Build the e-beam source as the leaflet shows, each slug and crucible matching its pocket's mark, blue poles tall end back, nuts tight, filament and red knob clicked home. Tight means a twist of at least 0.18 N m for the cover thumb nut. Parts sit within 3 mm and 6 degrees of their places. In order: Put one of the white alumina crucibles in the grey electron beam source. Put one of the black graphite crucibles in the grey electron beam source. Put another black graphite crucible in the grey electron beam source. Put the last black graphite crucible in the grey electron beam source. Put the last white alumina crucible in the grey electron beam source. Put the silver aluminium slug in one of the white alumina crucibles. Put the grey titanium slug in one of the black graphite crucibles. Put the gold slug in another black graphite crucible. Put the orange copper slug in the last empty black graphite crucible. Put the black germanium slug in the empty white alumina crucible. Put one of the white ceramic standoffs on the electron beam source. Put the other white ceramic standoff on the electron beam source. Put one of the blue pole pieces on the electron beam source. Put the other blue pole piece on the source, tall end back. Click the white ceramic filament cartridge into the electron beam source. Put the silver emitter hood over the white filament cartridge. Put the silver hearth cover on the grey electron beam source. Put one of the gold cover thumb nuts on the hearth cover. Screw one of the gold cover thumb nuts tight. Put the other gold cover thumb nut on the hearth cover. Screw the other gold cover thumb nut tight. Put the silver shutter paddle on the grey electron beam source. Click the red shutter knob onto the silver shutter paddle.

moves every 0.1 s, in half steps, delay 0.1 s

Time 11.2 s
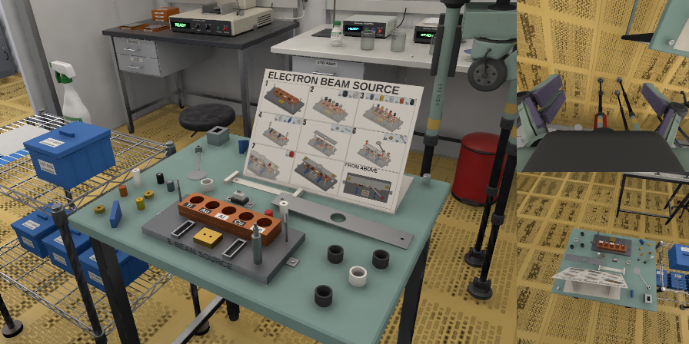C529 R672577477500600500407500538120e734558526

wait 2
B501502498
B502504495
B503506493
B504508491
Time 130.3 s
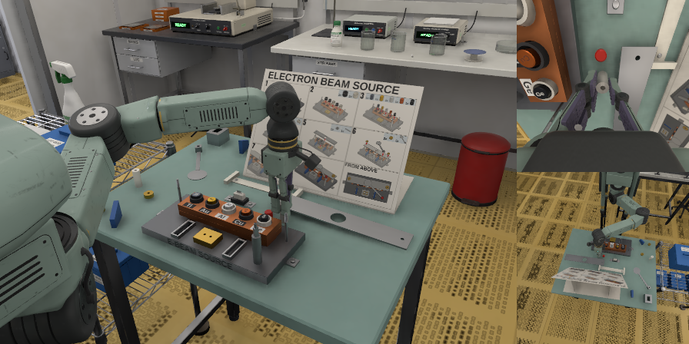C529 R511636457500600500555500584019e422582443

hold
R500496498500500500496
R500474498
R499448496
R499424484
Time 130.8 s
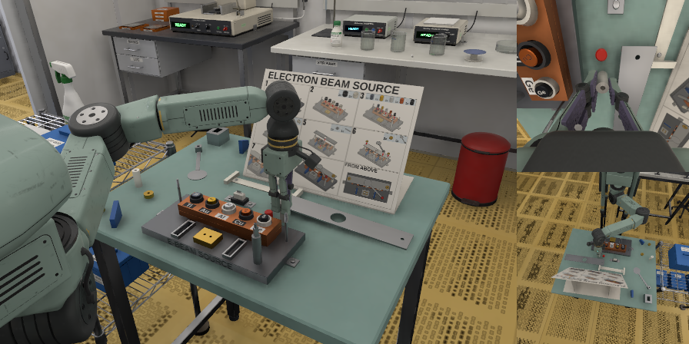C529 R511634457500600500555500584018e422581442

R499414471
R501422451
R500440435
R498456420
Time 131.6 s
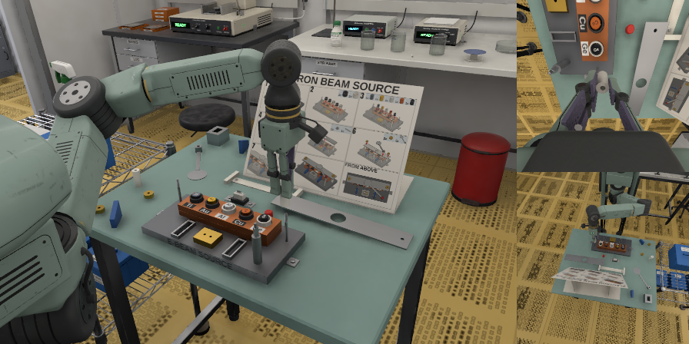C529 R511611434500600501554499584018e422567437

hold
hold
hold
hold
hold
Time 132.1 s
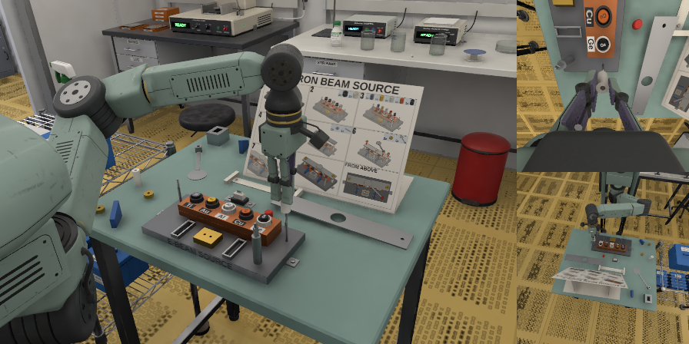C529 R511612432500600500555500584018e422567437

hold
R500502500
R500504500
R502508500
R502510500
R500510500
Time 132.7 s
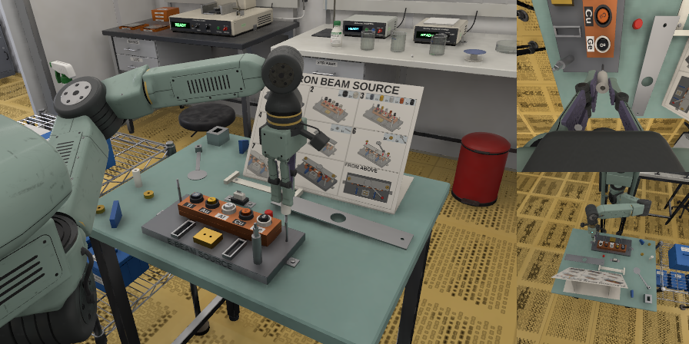C529 R511613432500600500555500584018e422567437

R498508500
R500508500
R500510502
R500510500
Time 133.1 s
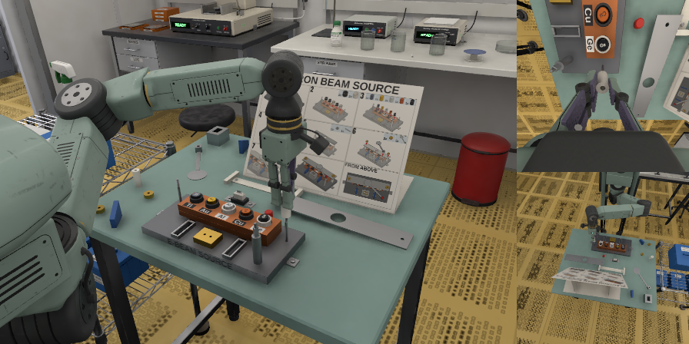C529 R511615432500600500555500584018e422568438

R500508500
R500506500
hold
hold
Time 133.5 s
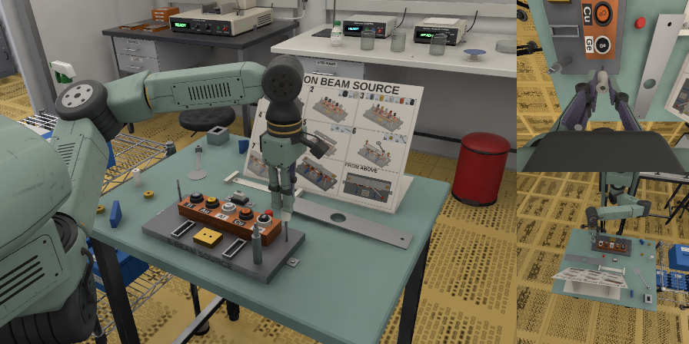C529 R511617432500600500555500584018e422569438

hold
R500520500
R500542500
R500554500
R500554500
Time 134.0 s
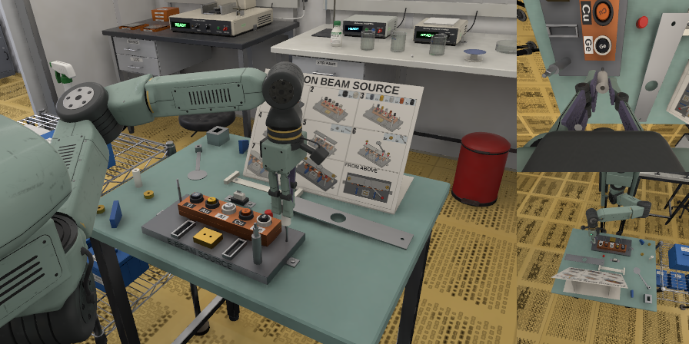C529 R511621432500600500554500584018e422571439

R500542500
R500530500500500500511
R500516500
hold
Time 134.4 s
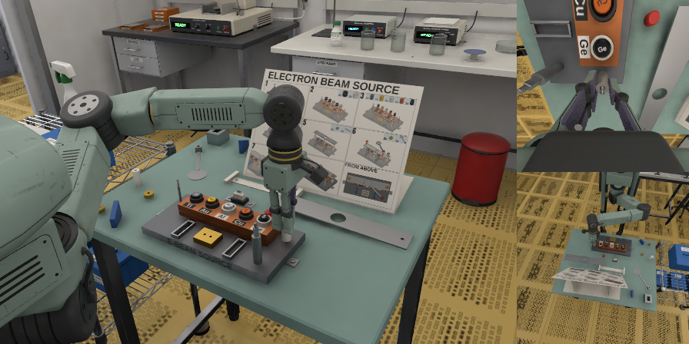C529 R511631432500600500554500584020e421575441

hold
R500496500
R500476500
R496454501
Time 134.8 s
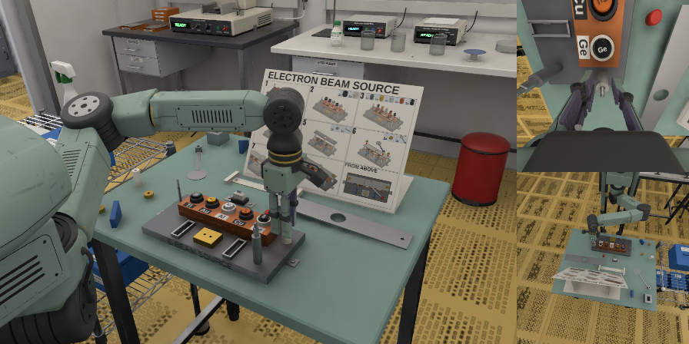C529 R511631432500600500554500584029e421575440

R478450510
R458458521500500500505
R431472534
R411482543
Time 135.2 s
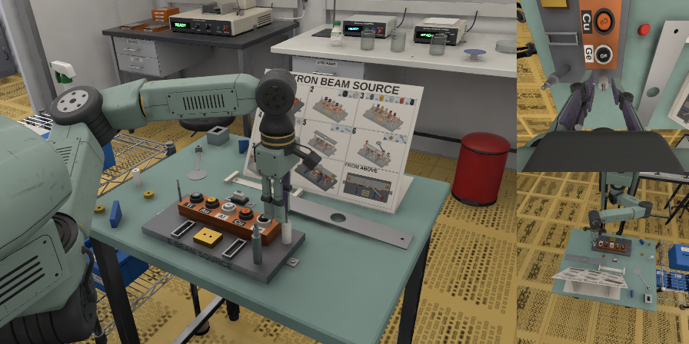C529 R506622434500600500554500584030e417572439

R404490547
R402494549
R403496551
R407496552
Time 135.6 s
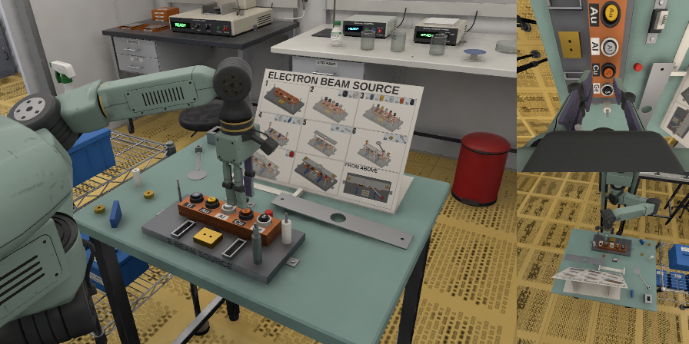C529 R486619444500600500554500584034e397574435

R408498556
R408498560
R409496563
R411496565e451494467
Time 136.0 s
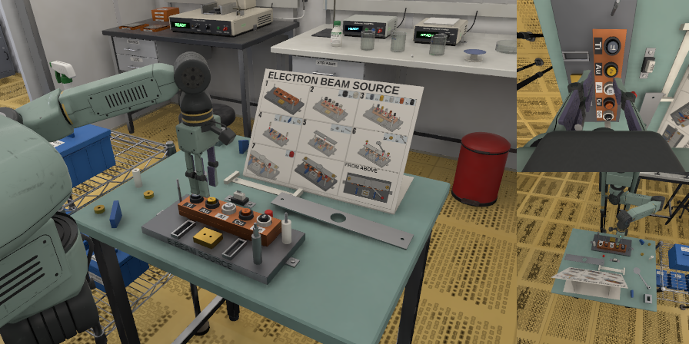C529 R464618457500600500555500584034e379579428

R414496568e460478464
R416496570e469488472
R420496573e479504484
R423498575
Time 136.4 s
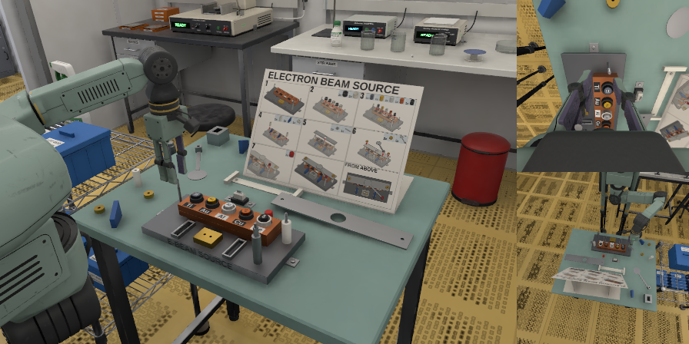C529 R447617470500600500555500584034e373576423

R425498578
R427498578
R426502582
R430508583
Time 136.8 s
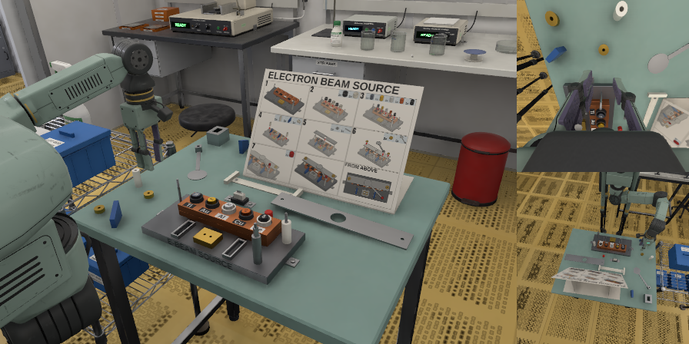C529 R429617489500600499554501584034e372579423

R437520578
R447534566
R465544544
R483546523
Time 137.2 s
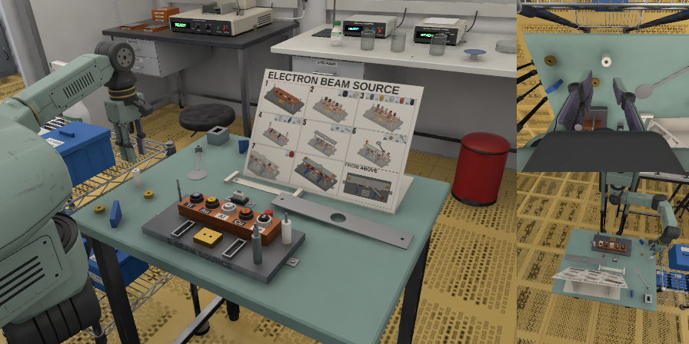C529 R416621503500600499555501584034e375582426

R496528509
R500510502
hold
hold
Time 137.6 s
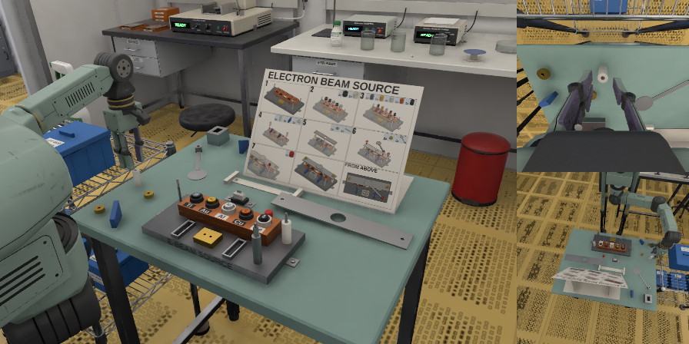C529 R414627506500600500554500584034e374585427

hold
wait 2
R502520500
R502540500
R500546500
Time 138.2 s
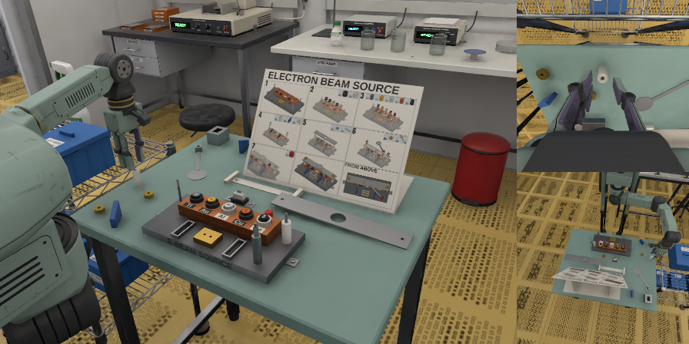C529 R414628506500600500554500584034e374585427

R500538500
R500522500
hold
hold
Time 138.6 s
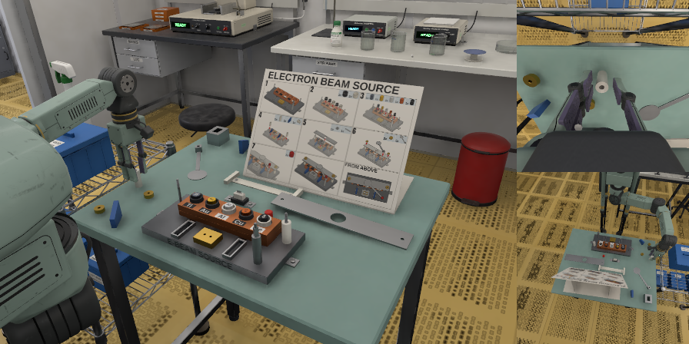C529 R414636506500600500554500584034e373589427

R498500500500502500481
hold
hold
hold
hold
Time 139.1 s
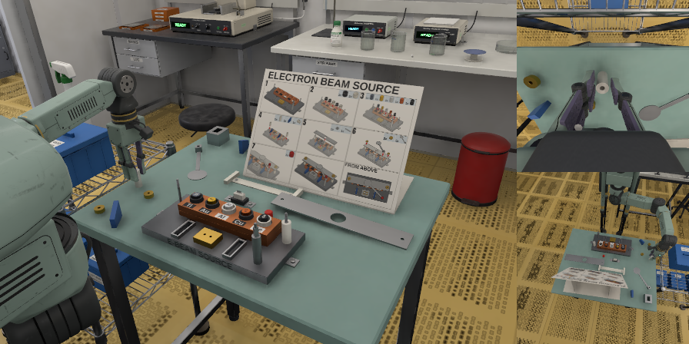C529 R414636506500600500555500583023e373589427

hold
R502496498
R505474495500500500496
R512448488
R530432471
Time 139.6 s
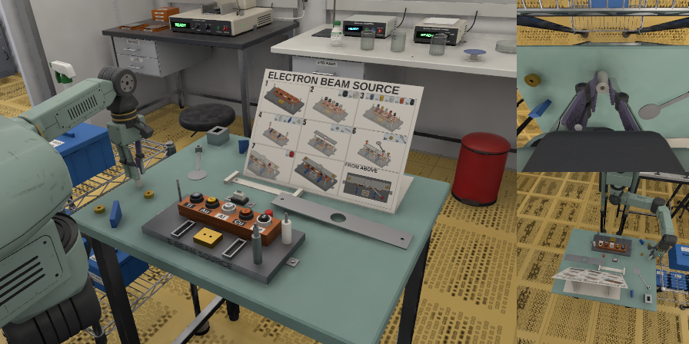C529 R415634505500600500555500583018e373588427

R549432452
R562442440
R569452433
R574460428
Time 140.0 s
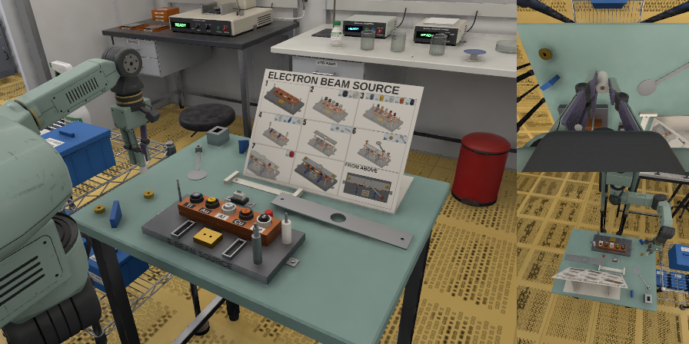C529 R424621496499600501555500583018e373581425

R577466425
R578470427498500498500
R574474430
R559486444
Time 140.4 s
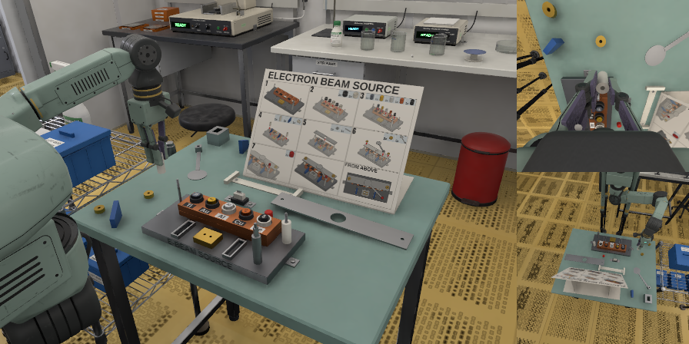C529 R442612479500600501555499583018e375574423

R539502463
R522506482
hold
hold
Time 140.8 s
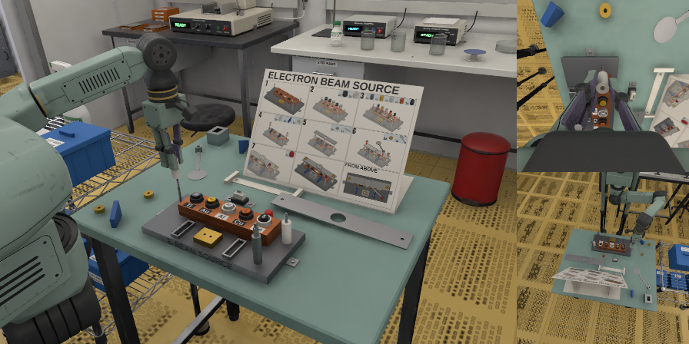C529 R449612472500600500555500583018e376574424

hold
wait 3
R500502500
R500504500
R500506500
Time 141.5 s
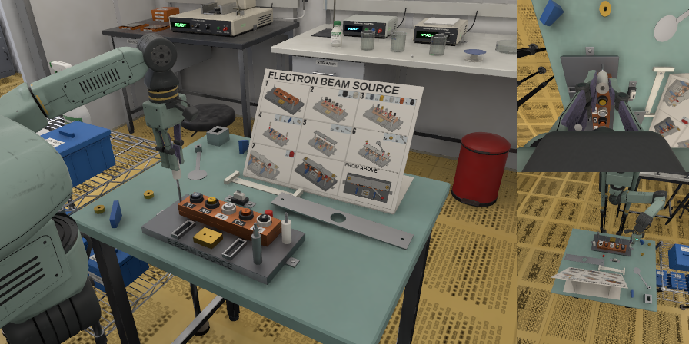C529 R449612472500600500555500583018e376574424

R500508500
R500510500
R500510500
R500510500
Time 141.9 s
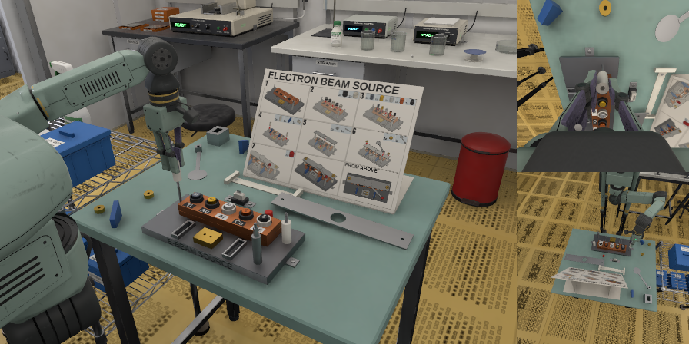C529 R449614472500600500555500583018e376575424

R500510500
R500508500
R500508500
R500506500
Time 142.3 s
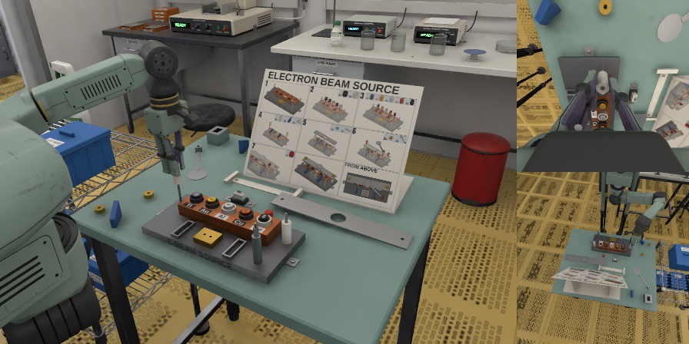C529 R449616472500600500555500583018e375576424

R500504500
hold
hold
hold
R500520500
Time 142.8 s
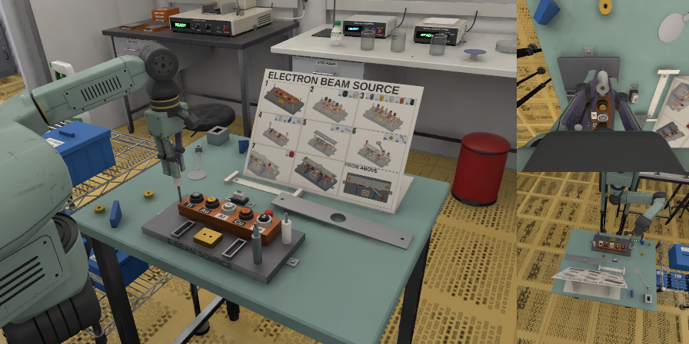C529 R449617472500600500555500583018e375576424

R500542500
R500554500
R500554500
R500542500
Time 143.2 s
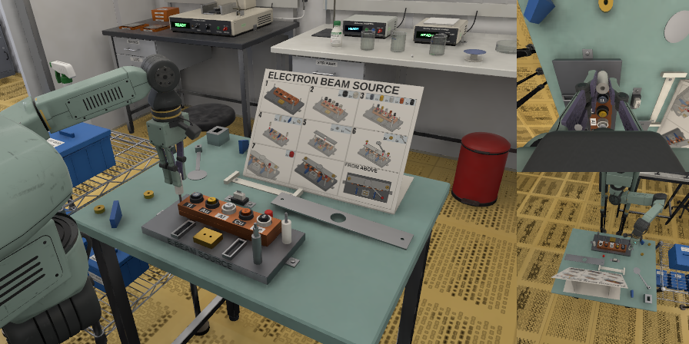C529 R449624472500600500555500583018e374580425

R500532498500500500511
R500516500
hold
hold
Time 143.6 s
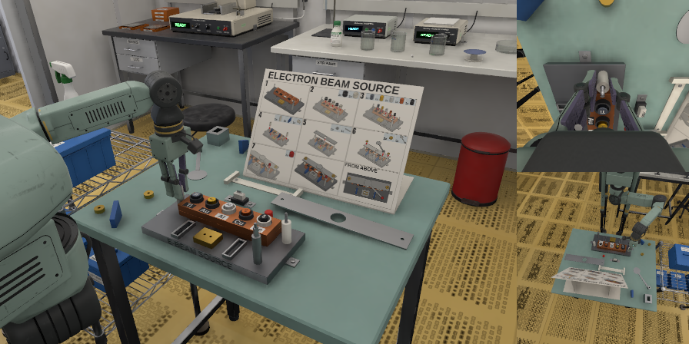C529 R449631472500600500555500583025e373583425

R500496500
R500476500500502500500
R496456501500504500500
R478456508500514500500
